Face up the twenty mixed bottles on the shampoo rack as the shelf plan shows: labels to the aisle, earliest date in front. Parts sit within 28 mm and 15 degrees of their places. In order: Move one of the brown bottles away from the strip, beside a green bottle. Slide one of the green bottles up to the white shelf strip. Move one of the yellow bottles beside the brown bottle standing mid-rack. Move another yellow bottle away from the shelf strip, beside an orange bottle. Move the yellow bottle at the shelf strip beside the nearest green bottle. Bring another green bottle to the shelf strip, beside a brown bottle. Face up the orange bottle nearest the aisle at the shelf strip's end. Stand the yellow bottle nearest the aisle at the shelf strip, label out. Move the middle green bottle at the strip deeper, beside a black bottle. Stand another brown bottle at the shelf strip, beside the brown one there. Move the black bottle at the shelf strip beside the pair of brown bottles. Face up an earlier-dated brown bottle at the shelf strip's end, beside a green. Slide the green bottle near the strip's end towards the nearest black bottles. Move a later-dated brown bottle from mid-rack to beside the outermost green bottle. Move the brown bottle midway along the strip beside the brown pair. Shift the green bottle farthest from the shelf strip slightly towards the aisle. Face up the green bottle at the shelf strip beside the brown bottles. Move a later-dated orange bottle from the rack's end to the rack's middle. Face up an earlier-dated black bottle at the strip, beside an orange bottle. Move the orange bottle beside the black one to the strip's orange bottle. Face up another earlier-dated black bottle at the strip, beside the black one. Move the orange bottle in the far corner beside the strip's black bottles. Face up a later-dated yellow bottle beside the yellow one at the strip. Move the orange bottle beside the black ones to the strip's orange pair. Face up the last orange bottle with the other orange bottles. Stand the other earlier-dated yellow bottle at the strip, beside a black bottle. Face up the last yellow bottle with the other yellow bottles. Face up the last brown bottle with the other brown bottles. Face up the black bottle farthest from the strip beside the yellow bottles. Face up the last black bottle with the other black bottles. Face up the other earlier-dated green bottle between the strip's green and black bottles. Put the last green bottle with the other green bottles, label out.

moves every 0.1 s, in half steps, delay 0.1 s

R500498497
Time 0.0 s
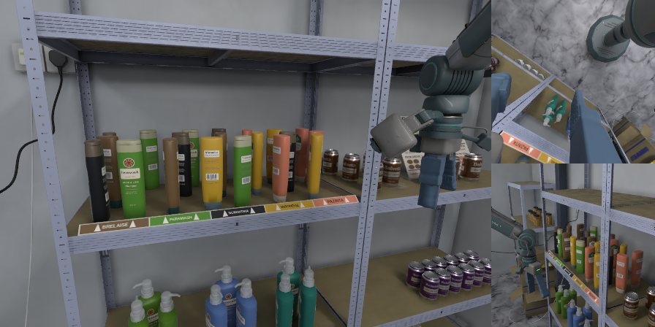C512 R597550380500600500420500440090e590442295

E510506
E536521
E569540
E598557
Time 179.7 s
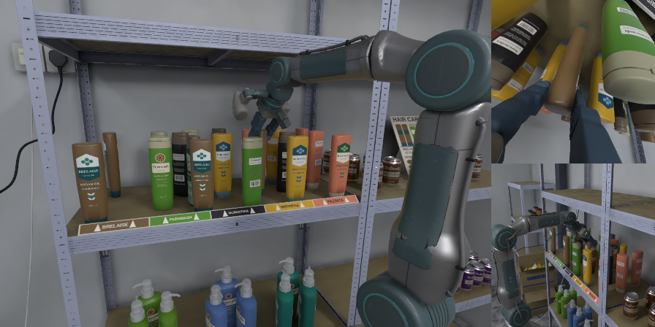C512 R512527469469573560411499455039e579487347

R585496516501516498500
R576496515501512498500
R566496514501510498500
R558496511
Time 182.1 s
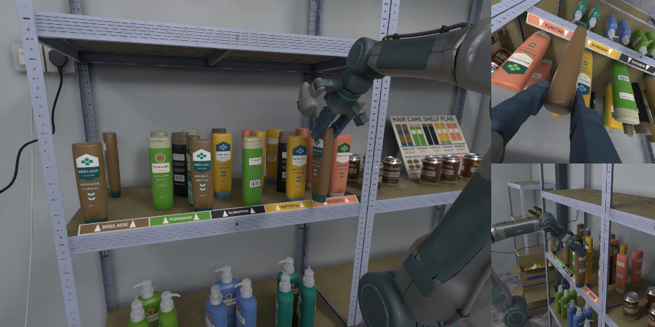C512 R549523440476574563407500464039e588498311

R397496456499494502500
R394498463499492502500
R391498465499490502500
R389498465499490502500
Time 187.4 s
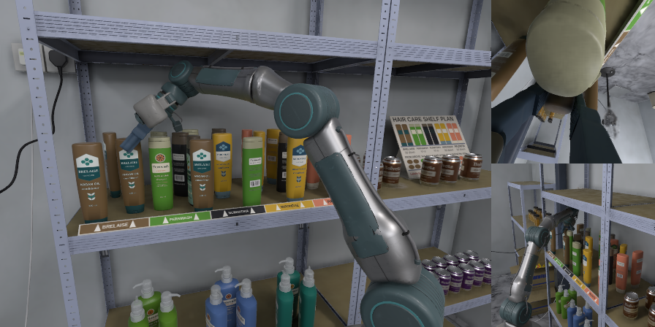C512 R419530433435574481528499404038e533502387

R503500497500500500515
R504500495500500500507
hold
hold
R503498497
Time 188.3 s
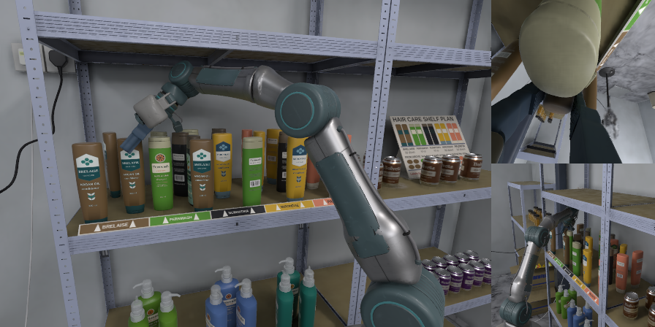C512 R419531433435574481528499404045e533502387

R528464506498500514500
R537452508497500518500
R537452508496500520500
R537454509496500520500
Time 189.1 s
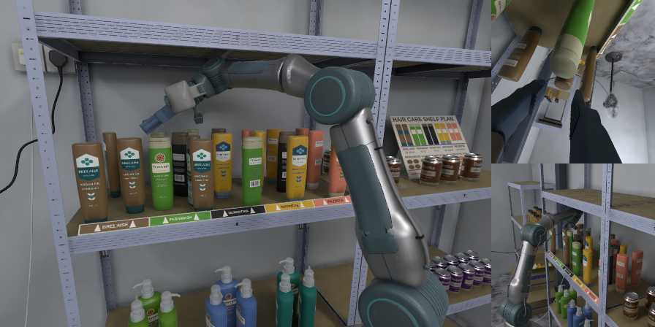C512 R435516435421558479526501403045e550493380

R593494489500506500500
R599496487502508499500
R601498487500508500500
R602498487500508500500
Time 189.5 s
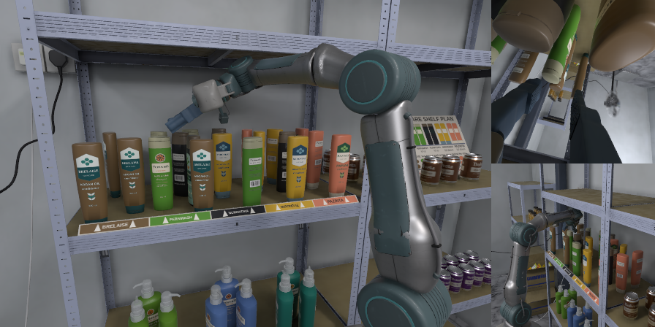C512 R455516433419557484521501402052e564488369

R601498489500506498500
R595498488501506496500
R588498489498506498500
R573498490500506498500
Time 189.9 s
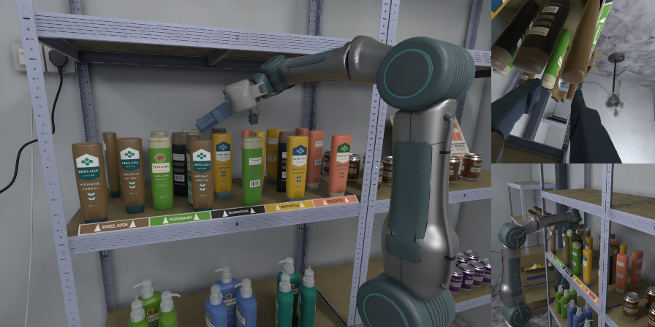C512 R475516431418557488515501401052e573487357

R554498494500504498500
R529498495
hold
hold
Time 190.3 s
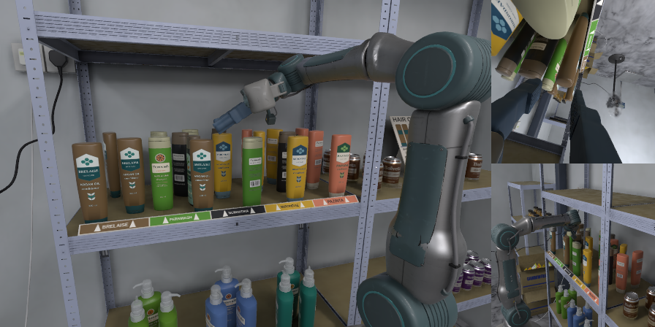C512 R482516430419557489514501401052e576487352

hold
hold
R488518496501502492500
R472538496503502484500
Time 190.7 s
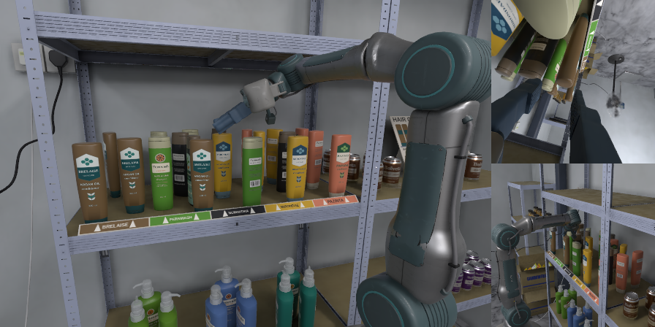C512 R481517430420559490513501401052e576487353

R463548492503502480500
R463544492503502480500
R471536494502500484500
R476530497502500488500
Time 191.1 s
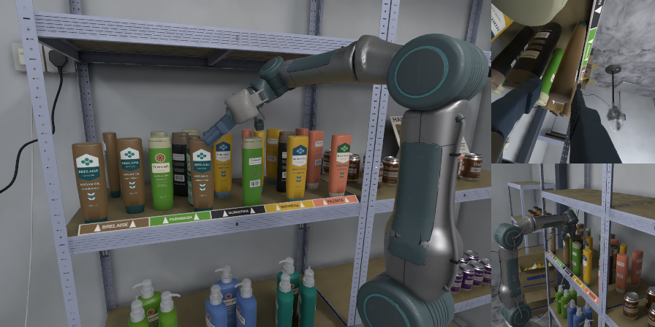C512 R473527429429569491513501401052e573487357

R484522502501500490500
R488514502501500492500
hold
hold
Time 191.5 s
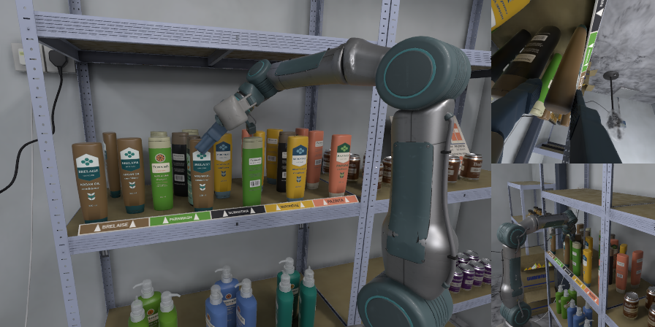C512 R470531430433573492513500401052e571487360

hold
R502498498502500500460
R502498498500500500460
R502498498500500500460
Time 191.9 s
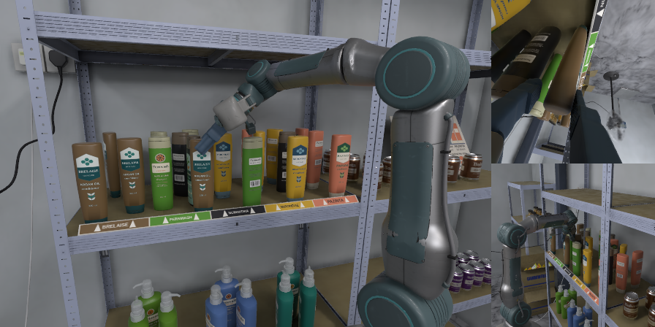C512 R470531429433573492513501401041e571487360

R502498498500500500460
hold
hold
R502490498
R502476498
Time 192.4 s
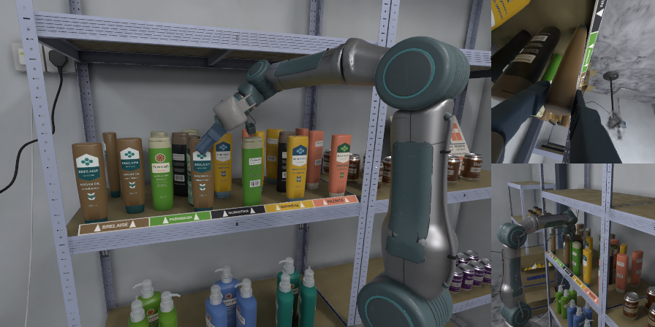C512 R470531430433574492513500401039e571487360

R502470498
R502480498
R502490498
hold
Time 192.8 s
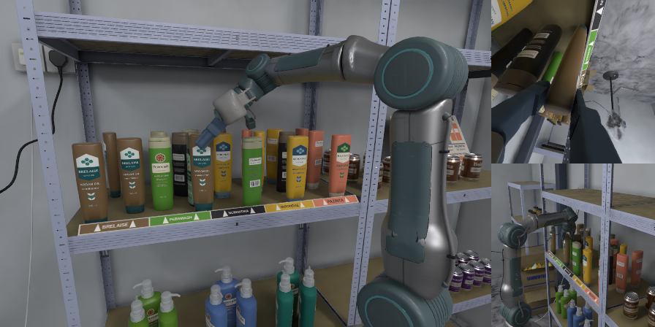C512 R470527430433574492513500401039e570487360

hold
hold
R482496498500496500500
R459496492500492500500
R441498487500490500500
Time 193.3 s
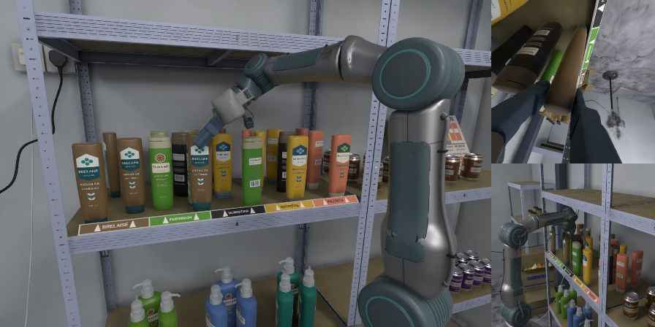C512 R466527429433574490515500401039e568487363

R438496480500490500500
R441496477500490500500
R441496476502492502500
R445494478502492502500
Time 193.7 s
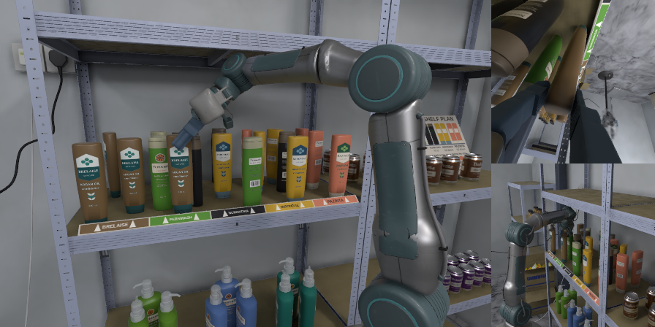C512 R452528425435574485522500402039e561489368

R449494480500494502500
R449494483500494502500
R445496482
R444496479500496500500
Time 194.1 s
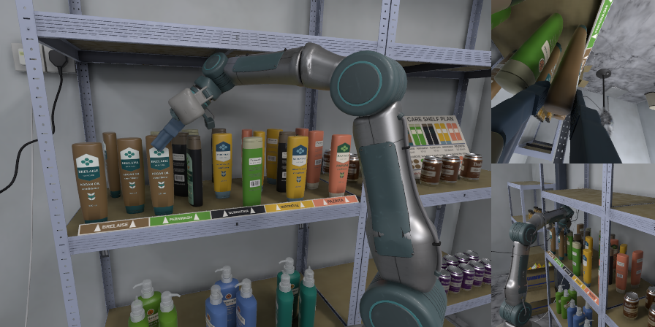C512 R440527422435574482526500404039e554491372

R446494479500496500500
R447494481501496502500
R451496482501496502500
R462500482
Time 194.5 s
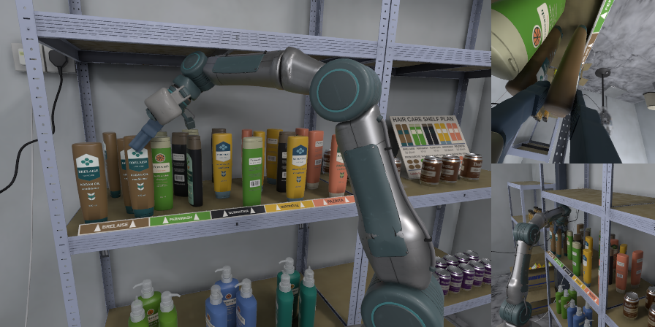C512 R428527418436574481529500404039e546493375

R471504485499498502500
R486506491
R499508496
R505508497
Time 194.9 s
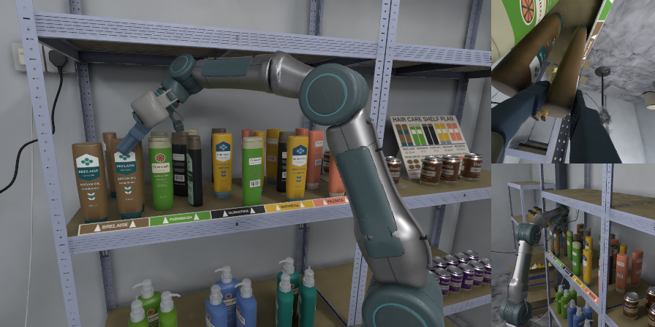C512 R424530416436574480530500405039e543494376

R504506499
hold
hold
hold
hold
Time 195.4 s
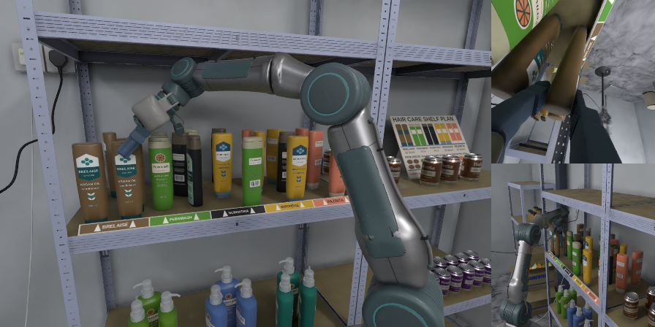C512 R424531416435574480530500405039e543494376

hold
R503500497500500500514
R504500495500500500507
R504500493
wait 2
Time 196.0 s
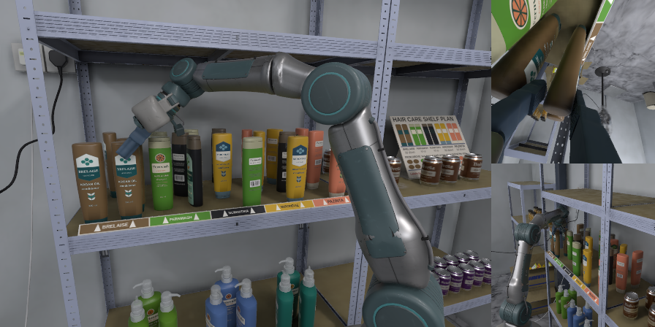C512 R424531415435574480530500405046e544494375

hold
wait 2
R516480503498500506500
R529462507498500514500
R539448510496500520500
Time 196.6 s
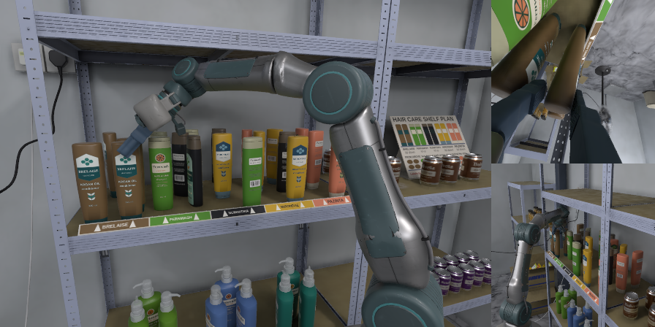C512 R426528416432570479530500405046e547493375

R541448511494500519500
R539452515494502519500
R541456518494506517536
R544468527498516512500
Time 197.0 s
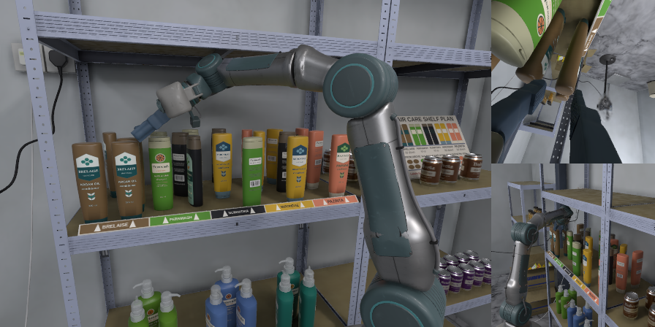C512 R435518419423560478528500404046e555490372

R546482539500526506500
R549492549499534502500
R551498557500538500500
R552498560500538500500
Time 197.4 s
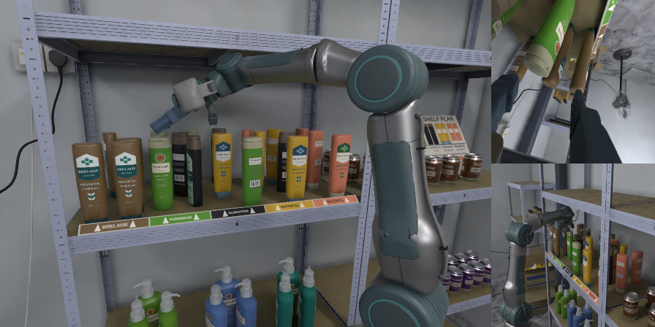C512 R444516430418557495506500400082e564488366

R552498560500538498500
R550498560500540498500
R549496558502540500500
R548496561502540500500
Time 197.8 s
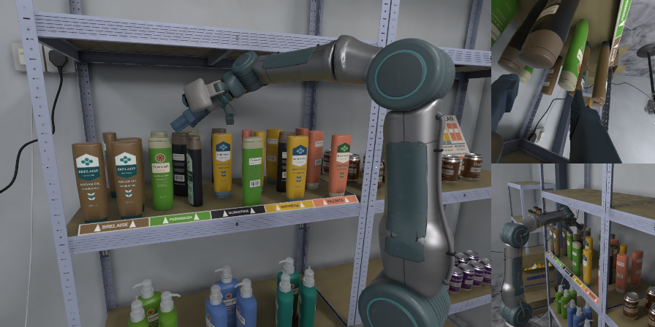C512 R454516442420557518478500402082e569487361

R549496563502540500500
R546498564502540499500
R545498562502540499500
R545498565500540500500
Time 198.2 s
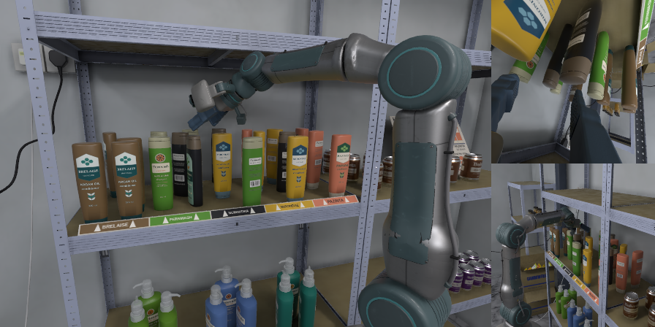C512 R464516456428557540451501413082e571487358

R545498567500540500500
R545498566502540499500
R544496567502540499500
R543496568502540499500
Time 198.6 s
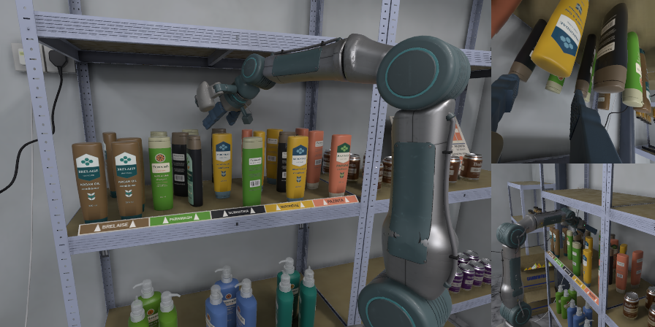C512 R473516470442557558429500430082e570487360

R544498572501540499500
R543498572500540500500
R542496573500540500500
R543496573501540498500
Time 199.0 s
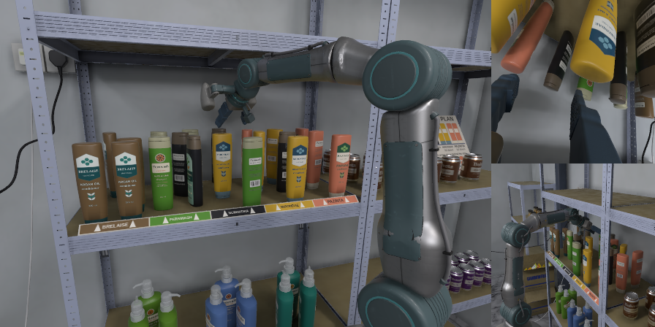C512 R482516486461557572412500452082e566488365

R544498574501540498500
R543498573503540499500
R540498569503538499500
R533498556502530501500
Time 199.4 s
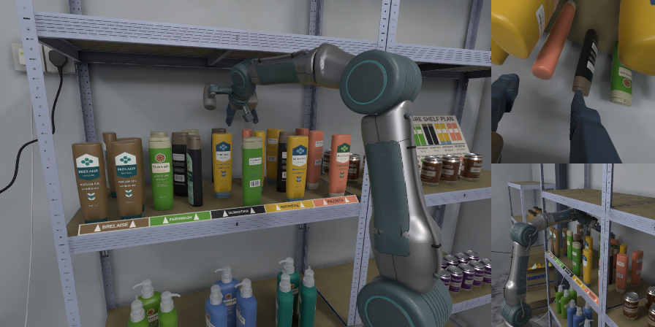C512 R490516501482557580403500478082e559490375

R524498543502522500500
R516496521502512498500
hold
R502496498500502500500
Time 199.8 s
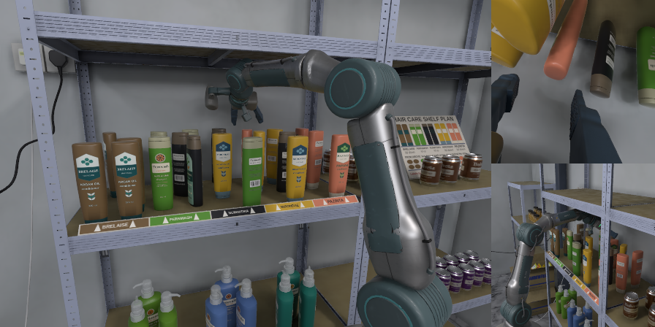C512 R493516507490557582401501488082e556492379

R502498498
hold
hold
B500507500
